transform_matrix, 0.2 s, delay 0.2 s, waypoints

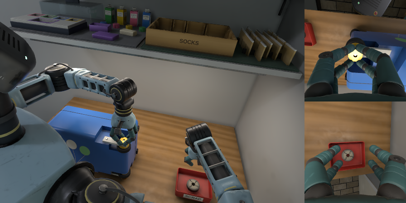R 521 -327 163, 42 -8 -90, 31 -92 23, 58, tips 19 -38 131, 19 37 131, -19 37 131, -19 -37 131. L 370 -53 236, 0 0 -100, -42 91 0, 0, tips 19 8 129, 19 -8 129, -19 -11 130, -19 10 129. Base. Camera -38 -393 774, 72 41 -56, 53 -84 8
right matrix: 0.853 0.311 0.420 0.521 0.377 -0.922 -0.083 -0.327 0.362 0.229 -0.904 0.163; gripper: 0.058; thumb: 0.019 -0.038 0.131; index: 0.019 0.037 0.131; middle: -0.019 0.037 0.131; ring: -0.019 -0.037 0.131
left matrix: -0.908 -0.420 0.002 0.370 -0.420 0.908 -0.003 -0.053 0.000 -0.004 -1.000 0.236; gripper: 0.000; thumb: 0.019 0.008 0.129; index: 0.019 -0.008 0.129; middle: -0.019 -0.011 0.130; ring: -0.019 0.010 0.129
base: 0.000 0.000 0.000

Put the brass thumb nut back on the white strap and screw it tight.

right matrix: 0.855 0.311 0.415 0.520 0.373 -0.925 -0.076 -0.326 0.360 0.220 -0.907 0.163; gripper: 0.059; middle: -0.019 0.038 0.131
left matrix: -0.981 -0.196 0.000 0.369 -0.196 0.981 -0.003 -0.051 0.001 -0.003 -1.000 0.236; gripper: 0.007; thumb: 0.019 0.014 0.130; index: 0.019 -0.013 0.130; middle: -0.019 -0.013 0.130; ring: -0.019 0.013 0.130
